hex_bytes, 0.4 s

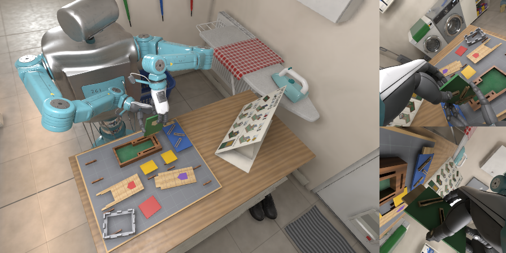R -67 781 580, 52 21 -83, 84 4 54, 87, tips 15 -4 124, 21 98 125, 4 98 125. L -53 697 567, -13 98 15, -52 -19 83, 24, tips 15 -27 124, 21 -67 126, 4 -66 125. Base. Camera 1814, 10 79 60, 99 -12 0

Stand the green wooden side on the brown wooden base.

8008008008008008003E58008008008008008008008008007FF804808800800800DA17FF7B67FF8008467FF801848800800800800
